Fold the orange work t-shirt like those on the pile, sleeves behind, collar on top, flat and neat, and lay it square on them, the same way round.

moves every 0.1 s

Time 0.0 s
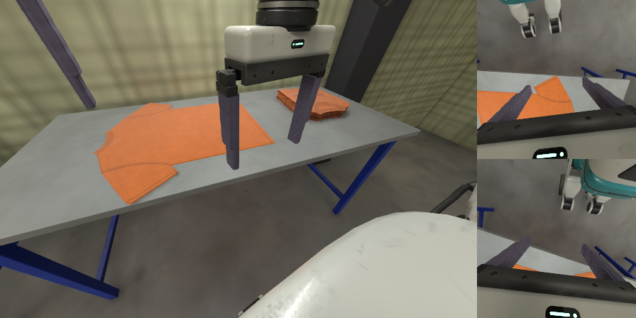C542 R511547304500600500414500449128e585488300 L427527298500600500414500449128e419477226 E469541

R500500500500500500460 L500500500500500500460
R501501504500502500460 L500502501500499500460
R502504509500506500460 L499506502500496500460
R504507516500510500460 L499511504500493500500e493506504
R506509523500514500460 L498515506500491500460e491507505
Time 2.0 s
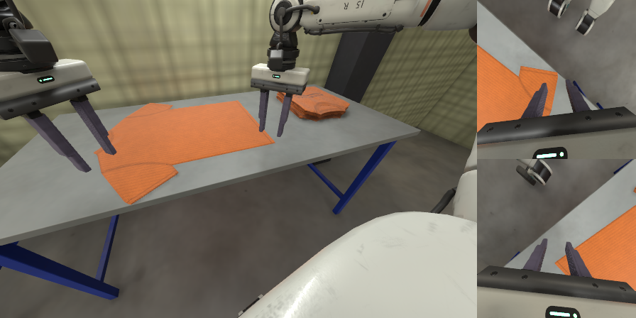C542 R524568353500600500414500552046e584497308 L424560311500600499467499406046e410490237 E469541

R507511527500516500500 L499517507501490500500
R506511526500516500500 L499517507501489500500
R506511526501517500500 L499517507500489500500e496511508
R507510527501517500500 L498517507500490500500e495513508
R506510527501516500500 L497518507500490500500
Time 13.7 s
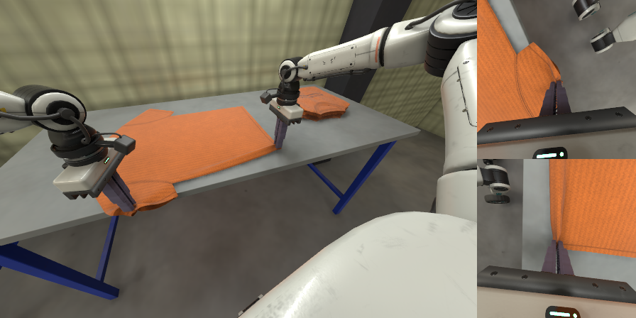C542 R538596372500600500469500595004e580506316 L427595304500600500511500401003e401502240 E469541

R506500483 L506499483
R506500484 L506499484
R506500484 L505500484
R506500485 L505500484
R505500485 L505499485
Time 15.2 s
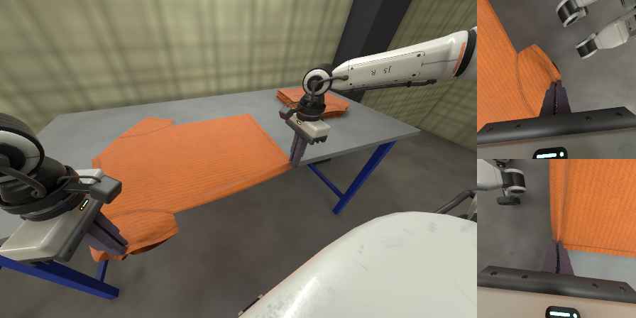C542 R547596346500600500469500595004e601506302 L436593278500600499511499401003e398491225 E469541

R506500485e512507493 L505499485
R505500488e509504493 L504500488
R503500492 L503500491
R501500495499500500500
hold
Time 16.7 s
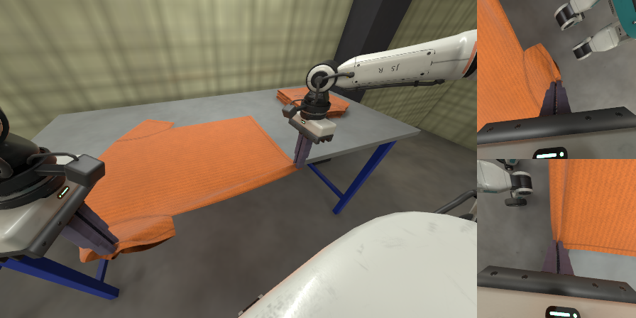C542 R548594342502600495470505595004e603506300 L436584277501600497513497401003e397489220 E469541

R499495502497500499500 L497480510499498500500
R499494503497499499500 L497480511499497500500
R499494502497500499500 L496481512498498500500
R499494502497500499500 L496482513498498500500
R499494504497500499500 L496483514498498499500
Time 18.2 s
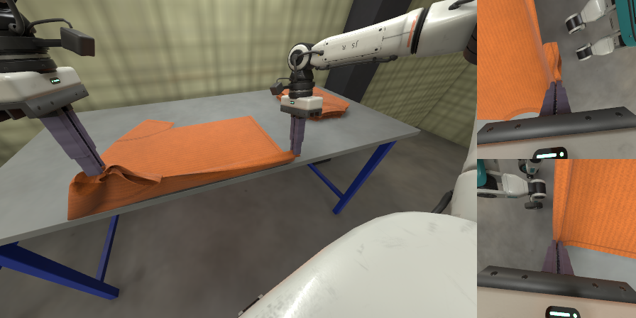C542 R546585350508596474471527592004e587501310 L428559304504599488525487404003e409491237 E469541

R497498507496500498500 L493498522498498500500
R497499507496500499500 L492500522498497500500
R497499508496500499500 L492500522
R498499508496500498500 L492499522499498501500
R497499508497500499500 L493500522498498501500
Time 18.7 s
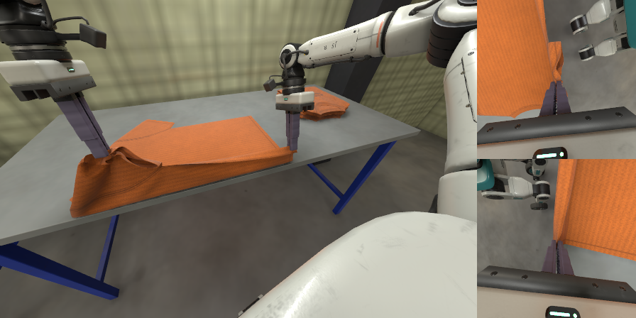C542 R545585354511594467472535589004e578502315 L424558316505599484529484406003e418501251 E469541

R498500507497500499500 L494500518499498500500
R498500504 L496500512
R499500502 L498500506
L500500502
R500500500
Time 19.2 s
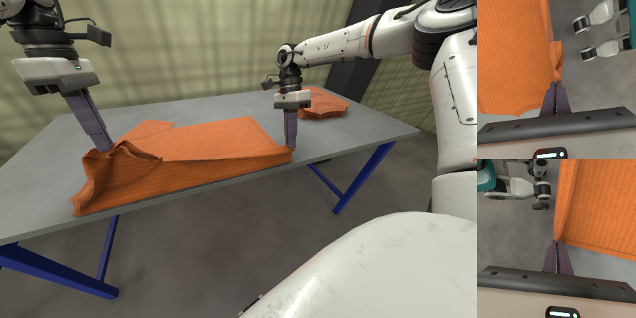C542 R544584355511593465472537589004e574503317 L422558321505599484530483406003e426509259 E469541

hold
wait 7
L499500500
R499500499499499500500 L499500498499499500500 B501500498
R499500498 L500500496 B503500496
R500500497 L500500494 B505500494
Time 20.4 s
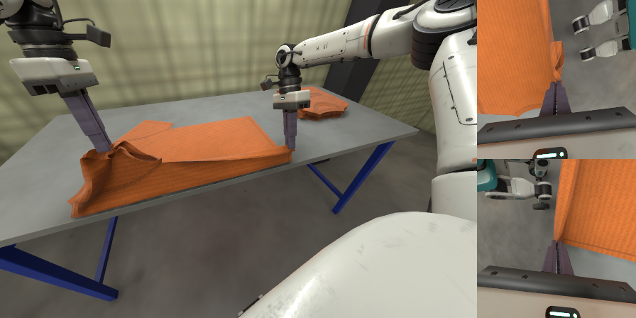C542 R543584355512593465471537588004e574503317 L422558320505598483531483407003e425508258 E469541

R499500496 L499500492500499500500 B506500492
R498500495500499500500 L499500490 B507500489
R497500494500498500500 L499500488500498500500 B509500487
R496500494500498500500 L499500485500498500500 B510500485
R494500493500498500500 L497499483500498500500 B511500484
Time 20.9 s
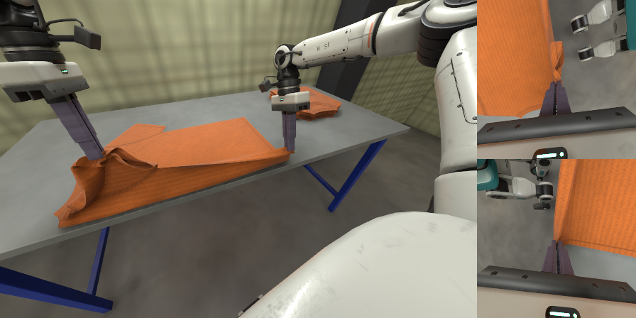C542 R542585352513593465469537587004e575502316 L421558313505599484533483407003e416501249 E469541

R492500492500497500500 L496499480500497499500e484484478 B513500482
R491500492500497500500 L496500478500496499500 B514499481
R490500491500496500500 L496500477500496500500 B514499480
R489500491500496500500 L496499475499496500500 B515500479
R488499490500496500500 L495499473499496500500 B516500477
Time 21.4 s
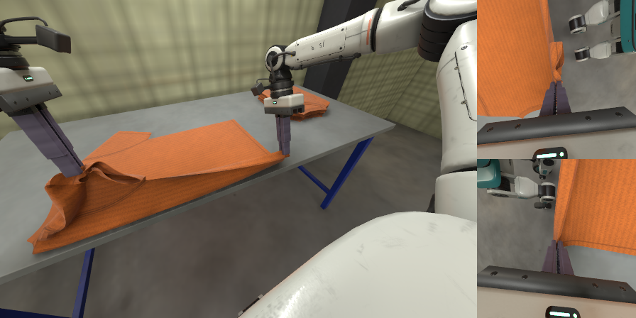C542 R536584347515593467463537585004e573500316 L419558300507599485540483410003e407493236 E469541

R488500489499496500500 L494501473500496499500 B516500477
R488500490499496500500 L495500473500496499500 B516500477
R487500490500496500500 L495499472499496500500 B516500477
R487500490500496500500 L495500472499495500500 B516499477
R488500490500495500500 L496500472499495500500 B516499478
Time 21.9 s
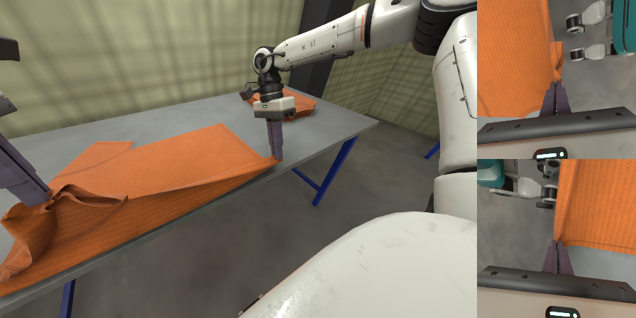C542 R530584342518593467456537582004e570498315 L416558286508599485547483413003e399489222 E469541

R488500490500495500500 L497500472500496500500e492494473 B515500479
R487500490500496500500 L496500473500496500500 B514500479
R487500490500496500500 L497499474499495500500 B513500480
R488500491499496500500 L498499476499496500500 B513500482
R489500492499496500500 L498500477499496500500 B512500484
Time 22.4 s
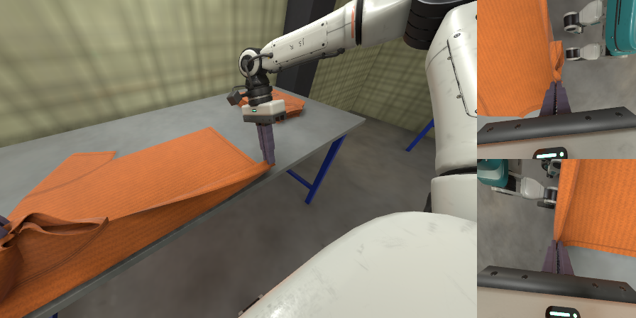C542 R522584336521593469449538577004e565497315 L414558270509599486554483418003e394487206 E469541

R489500493500497500500 L497500479500496500500 B510499485
R491500494500497500500e496502502 L498500482500497500500 B509500487
R492500495500497500500e498503503 L499500484499497500500 B507500489
R492500496500497500500e496502502 L498500487499497499500 B506500492
R493500496e495501501 L498499489 B505500494
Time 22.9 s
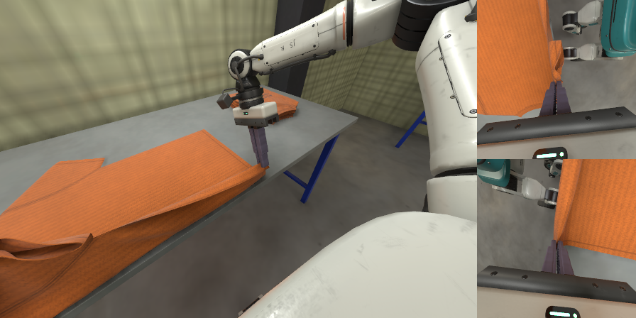C542 R518584334523593470445537575004e562497316 L413558262510598486559483421003e391488198 E469541

R493500498500499500500 L498500492500499500500 B503500496
R495500500500499500500 L498500495
R496500500 L499500496500499500500
R497500500500499500500 L499500497500498500500
R497500500 L499500498
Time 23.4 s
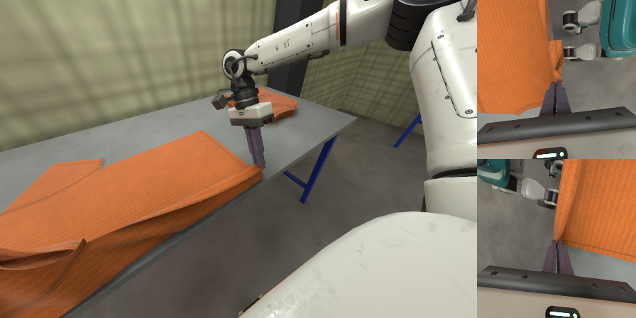C542 R515584333523593471443537574004e560497317 L412558259511599487561483423003e390489195 E469541

hold
hold
hold
hold
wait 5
E501500
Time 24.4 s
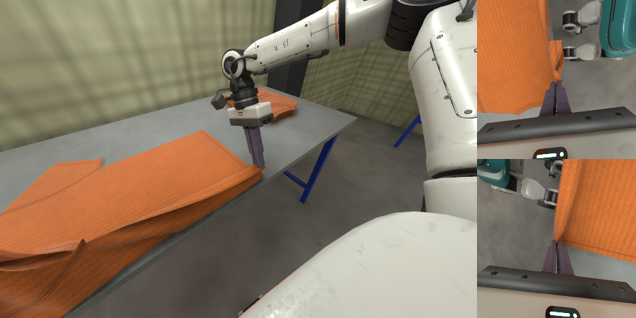C542 R515584333523593471443537574004e560497317 L412558259511599487561483422003e390489194 E469541

E516503
E545508
E579515
E605520
E615522
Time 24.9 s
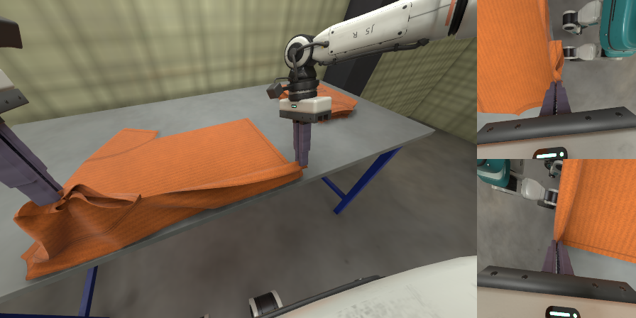C545 R550583322512593465472537588004e587495291 L428556286506599484531483406003e385487233 E489545

E607520
E581515
hold
hold
hold
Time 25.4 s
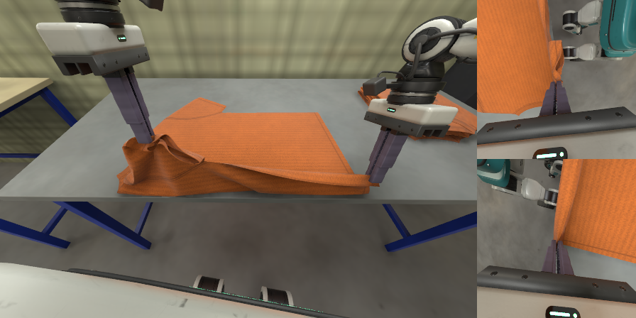C549 R579581299500593463503537593004e603494258 L453555307500599483498483402003e394486271 E508549

hold
hold
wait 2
R500500501 L500501505499499500500
R500500503e501504502 L500502510497499500500e504506512
R500501505e502506504 L500504515495499501500e507511519
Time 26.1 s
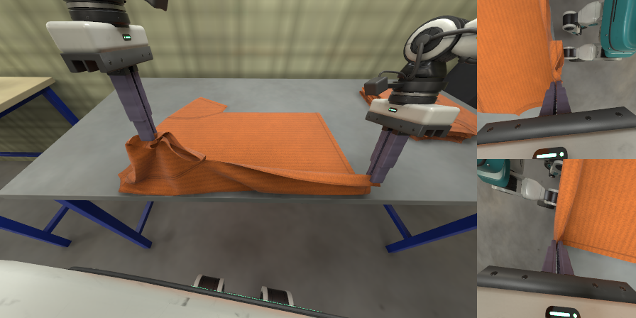C549 R579581300499593463503537593004e604495258 L453555309500598481498481402003e395487274 E509549

R501502505e501506504 L500506519494498501500
R501502505e501506505 L500507520494497501500
R500502505e501506505 L500508519494498501500
R500502505500499501500e500505504 L500509518495498501500
R500502505e500505504 L500510517495497501500
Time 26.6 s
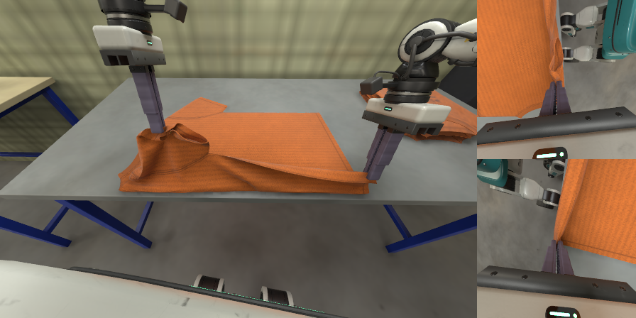C549 R579582302499593463503537593004e604498260 L453559319499595470502470405003e403491285 E509549

R500502504500500500500e500505504 L500511517494497501500
R500503504e500505504 L500513517494497502500
R500504504e500506504 L501515516495498502500
R500503504e500505504 L501515515495498501500
R500504503e500505504 L500515514495497501500
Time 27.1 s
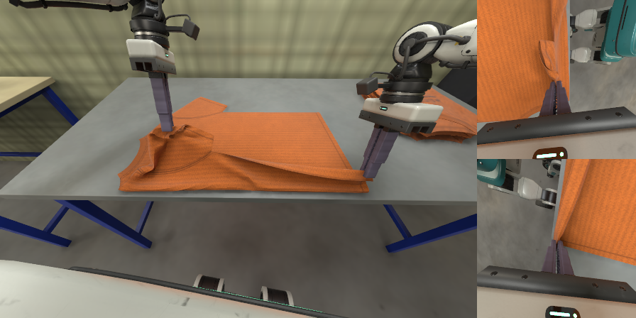C549 R579584305499593463503537593004e604501262 L454566329499591459508459409003e413498294 E509549

R500504503e500504503 L500516513496497501500
R500504503e500505503 L500517512496498501500
R500504503e500505503 L500517512496498502500
R500505503e500505504 L500518511496498502500
R500505503e501505503 L500519510497498501500
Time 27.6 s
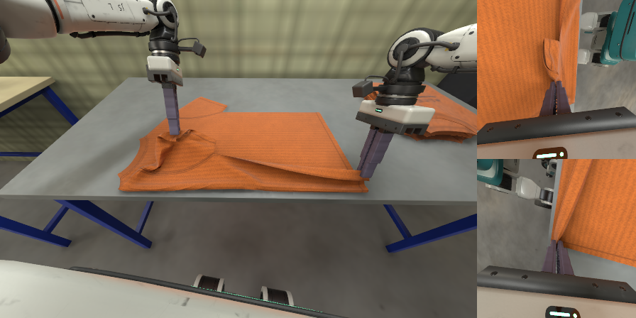C549 R580586306499593463503537593004e604503264 L454574335499587451513452413003e421507302 E509549

R500505502 L500519508497498501500e509520509
R500506502 L500520506498498501500e506522510
R500506502 L500520505498498502500
R500506501 L500519504498498502500
R501505501 L500516503
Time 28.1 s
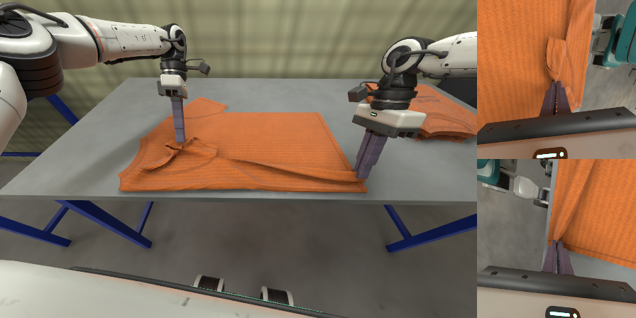C549 R579589307499593463503537593004e604505265 L454586339498584446518447417003e426518306 E509549

R501504501 L500512502499499500500
R500502500 L500506500
hold
L500500500
hold
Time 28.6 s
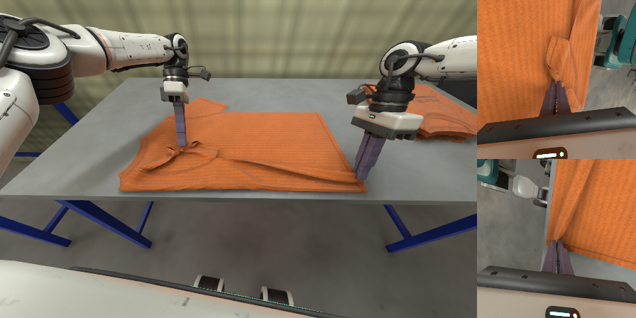C549 R580590308499593463503537593004e604506265 L454590339499584446519447417003e427520307 E509549

hold
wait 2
R500501500500500500522 L500501500502500501523
R500502500502500500500 L500503500504500501500
R500502500504500500500 L500504500506500500500
R500502501506500500500e509499491 L500504501508500500500e481491494
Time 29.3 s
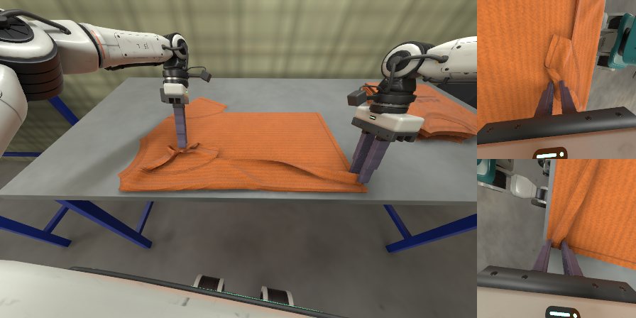C549 R580591308499594466503534594026e605505264 L454591339498587450519451415026e424518306 E509549

R500503502508500500500 L500503503510500500500e477493492
R500503503509500500500 L500503504512500499500
R501503504509501500500 L499503505513500499500
R501502506509500500500 L498503507513500500500
R500502508509500500500 L499503510513500500500e481498492
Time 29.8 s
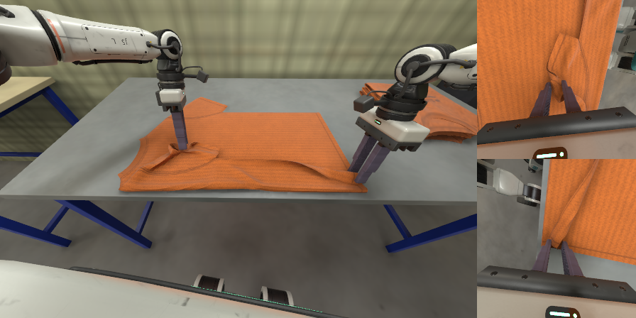C549 R580593310499598482503518598026e611504258 L453593341498596471518472406026e412512301 E509549

R500502510509500500500 L499502512513500499500
R500502511509500499500 L498502514513500499500
R500501512508500500500 L498500515513500500500
R500501513507500500500 L498500516512500500500
R501501514505500500500 L498500517510500499500
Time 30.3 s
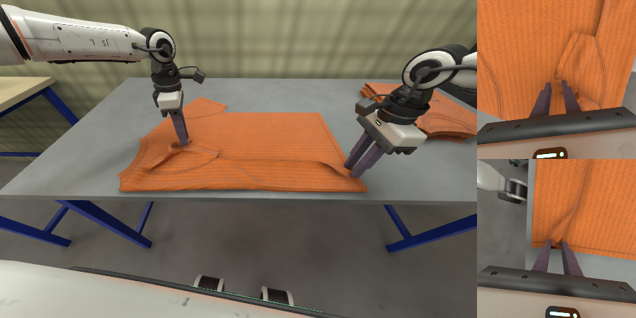C549 R580594316500600497503503600026e612503255 L453594349499600495518496402026e404511297 E509549

R500501514503500500500 L498501518
R500500515 L498500518
R500500515 L498501518
R500500514 L498500518
R500499515 L498498518
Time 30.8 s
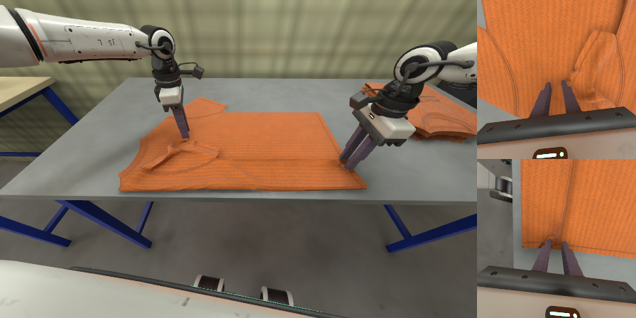C549 R580594324500600500503500600026e609504259 L452594359500600499518499402026e408513300 E509549

R500497515 L499496517501500501500
R501492515 L499492516
R500487513 L499487514
R500481510 L499481511
R500478507 L500479508
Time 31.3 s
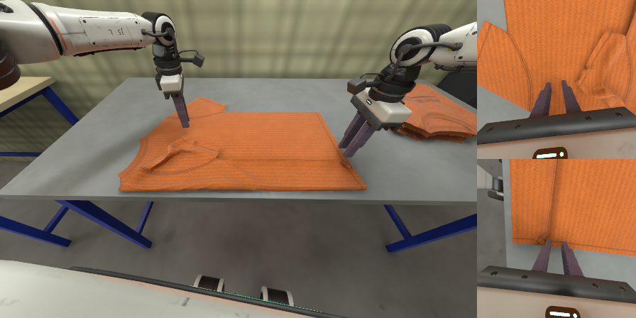C549 R580588331500600500503500600026e605503263 L451588367500600500518500402026e414513302 E509549

R500486504 L500486504
R500496502 L500496501500500500500
L500500500
R500500500
R500500499500500500495 L500499499500500500512
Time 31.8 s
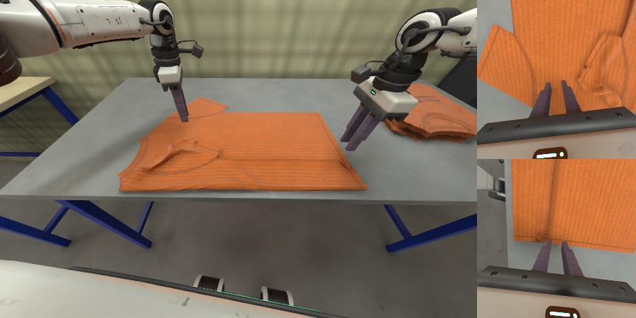C549 R580584333500600500503500600026e604502263 L451584368500600500518500402026e416512302 E509549

R499499497500501500500 L500497494500503500500
R499498494500503500500e505500496 L501495486500506500500e489491492
R498497490500504500500 L502492478500509500500e483487488
R497497488500505500495 L502490472500512500500e480487487
R496497487500506500500 L502490470500513500500
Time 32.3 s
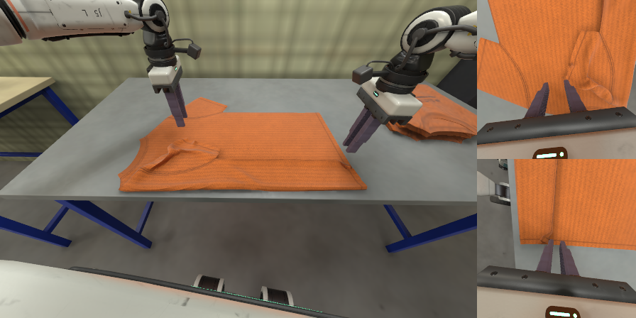C549 R579583329500600500509500600016e606501260 L452581359500600501504501400038e408508298 E509549

R496498486500507500495 L502493470499513500500
R497500487500507500500 L502496472499513500500
R497500488500507500497 L502498473499513500500
R497500487500508500500 L502500473499514500500
R497501487500508500500 L502501474499514500500
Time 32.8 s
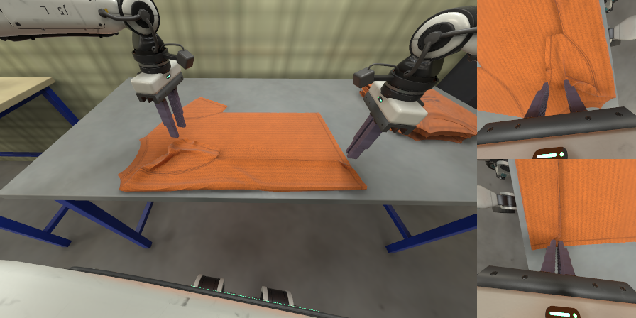C549 R577583321500600501524499597006e609498255 L453579342499600501476501403038e399505292 E509549

R497502488499508500500 L502501474499514500500
R497503488499509501500 L502502475499514500500
R497503488500509501500 L501503476499514500500e490499491
R497504487500508500500 L500504477499514500500e489500491
R497506487500508500500 L499509477500512500500e489502492
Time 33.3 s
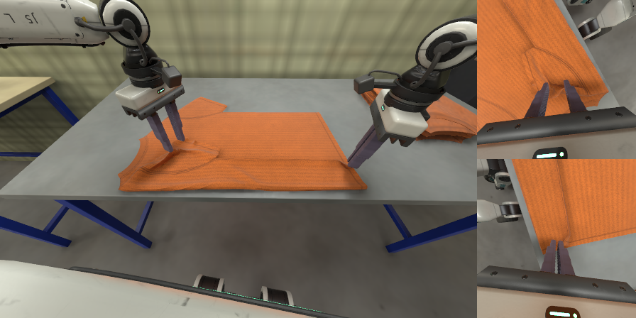C549 R575584314500600500538500592006e610497251 L453580330500600500453500412038e392505287 E509549

R497509487500508500500 L498515478500510500500
R498514490500507500500 L497522483499508500500
R499518494500505500500 L496527490499506500500
R500518497 L497524496
R500515500 L498517500
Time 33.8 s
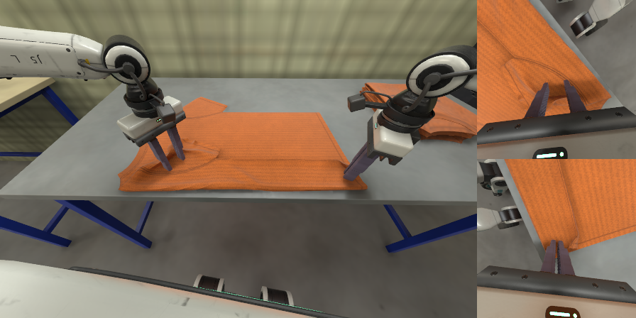C549 R575593310500600500548500588006e612498250 L452592322500600500442500419038e388510285 E509549

R500508501 L499509501
R500503500
hold
hold
R501500502 L497500502
R502500504 L495500504
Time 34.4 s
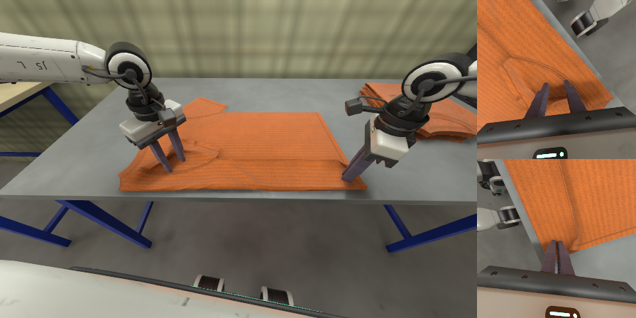C549 R575594310500600500548500588006e612498251 L451594323500600500442500419038e387511286 E509549

R503501507 L492501507500501499500
R504501509e499505506 L490501508
R504501509e499505506 L489501508
R505501509e499504505 L489501508
R505500509 L488501508
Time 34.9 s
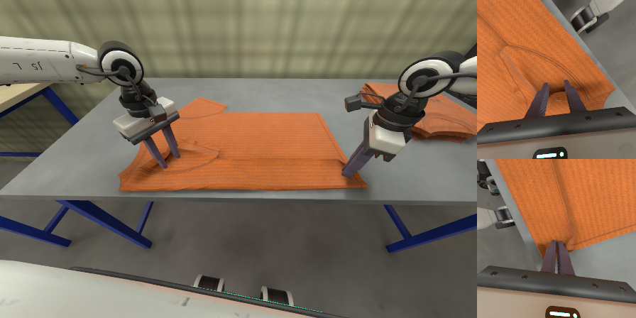C549 R577595315500600500548500588006e611500254 L446594327501600500441500419038e385513284 E509549

R505500509 L488500508
R505500509 L489500509
R505500509 L489501509
R505500509 L488501508
R505501509 L488500507
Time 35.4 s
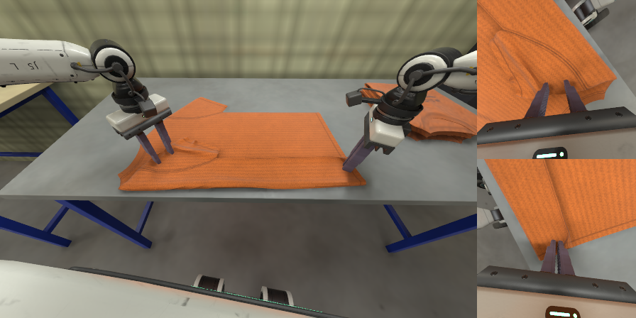C549 R580595320500600500548500588006e610502256 L439595332501600500441501419038e383515283 E509549

R505501509 L488500508
R505500509 L488500509
R504500508 L488500509e500498499
R504501508 L489500508
R505501509 L489500508
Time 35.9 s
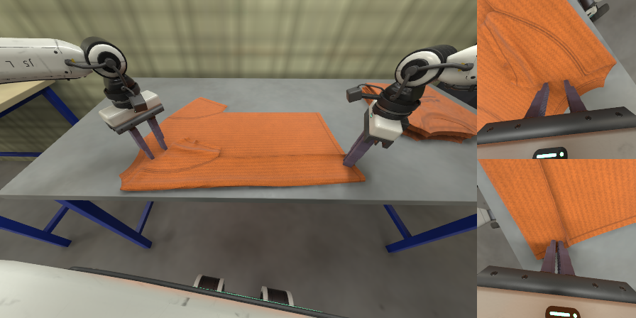C549 R582595324500600500548500588006e609503259 L433595336501600500441501419038e382515282 E509549

R505500509 L488501508
R505500509 L488501508
R505501508 L489500508
R504499508 L490498508
R504496508 L491495507
